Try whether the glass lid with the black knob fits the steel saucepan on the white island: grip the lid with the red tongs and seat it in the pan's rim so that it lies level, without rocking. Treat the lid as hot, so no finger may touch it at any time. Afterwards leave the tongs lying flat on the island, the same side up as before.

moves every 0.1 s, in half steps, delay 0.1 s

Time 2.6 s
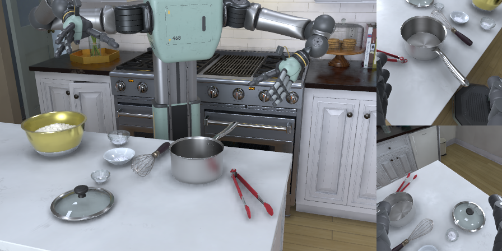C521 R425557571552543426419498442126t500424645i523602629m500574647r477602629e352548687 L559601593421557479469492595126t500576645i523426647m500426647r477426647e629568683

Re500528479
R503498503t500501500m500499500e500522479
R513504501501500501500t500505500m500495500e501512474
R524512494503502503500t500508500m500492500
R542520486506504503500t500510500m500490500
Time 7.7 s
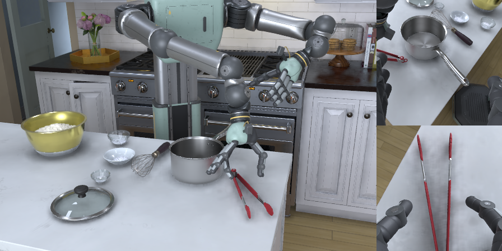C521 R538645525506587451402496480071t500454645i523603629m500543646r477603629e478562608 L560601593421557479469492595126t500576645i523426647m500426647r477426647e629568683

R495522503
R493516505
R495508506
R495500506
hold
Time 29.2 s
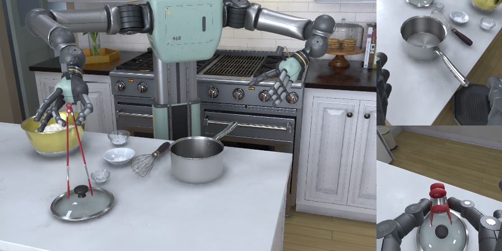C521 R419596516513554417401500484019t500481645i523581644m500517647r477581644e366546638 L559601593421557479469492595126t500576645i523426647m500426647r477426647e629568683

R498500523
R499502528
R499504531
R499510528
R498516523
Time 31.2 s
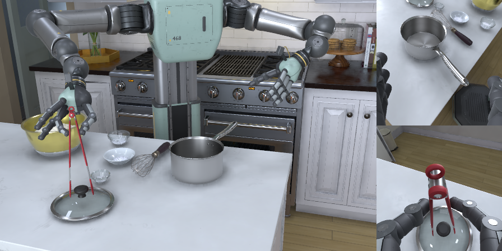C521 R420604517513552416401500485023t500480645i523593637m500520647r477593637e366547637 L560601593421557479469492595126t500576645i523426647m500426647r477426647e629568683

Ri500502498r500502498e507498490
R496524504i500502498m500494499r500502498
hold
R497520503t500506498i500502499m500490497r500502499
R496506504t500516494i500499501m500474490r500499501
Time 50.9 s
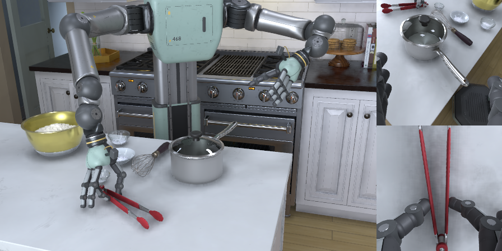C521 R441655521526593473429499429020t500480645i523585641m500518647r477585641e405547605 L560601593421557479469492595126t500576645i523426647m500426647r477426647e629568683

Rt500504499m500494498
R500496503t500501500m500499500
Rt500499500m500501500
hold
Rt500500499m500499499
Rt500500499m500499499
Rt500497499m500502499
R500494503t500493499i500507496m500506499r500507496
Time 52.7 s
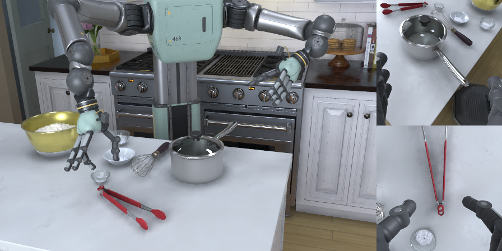C521 R436629526526593472429499429061t500460645i523602630m500539647r477602630e394529613 L559601593421557479469492595126t500576645i523426647m500426647r477426647e629568683

R496484507
Ri500503498
Ri500503497
Ri500502498
hold
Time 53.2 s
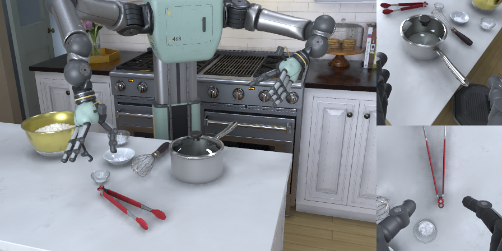C521 R434625528525593473429499430062t500459645i523601630m500539647r477602630e393527615 L559601593421557479469492595126t500576645i523426647m500426647r477426647e629568683

hold
hold
hold
hold
hold
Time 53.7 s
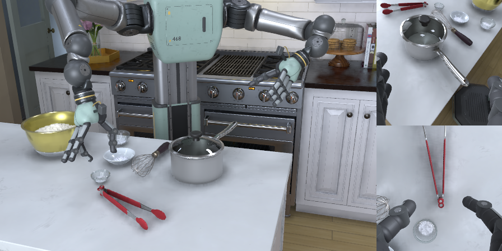C521 R434625528525593473429499430062t500459645i523603629m500539647r477602630e393527615 L559601593421557479469492595126t500576645i523426647m500426647r477426647e629568683

hold
hold
hold
hold
hold
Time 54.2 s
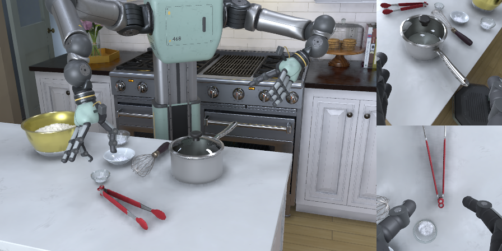C521 R434625528525593473429499430062t500459645i523603629m500539647r477602630e393527615 L559601593421557479469492595126t500576645i523426647m500426647r477426647e629568683

done
